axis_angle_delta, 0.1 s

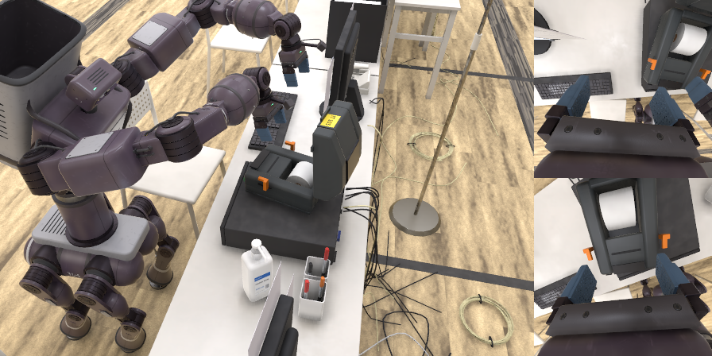R 713 173 337, 33 -8 -94, -25 -97 0, 94. L 754 389 407, 26 -7 -96, -24 -97 1, 94. Camera 938 -929 1193, -16 71 -69, 98 22 0

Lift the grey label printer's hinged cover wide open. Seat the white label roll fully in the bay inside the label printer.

done
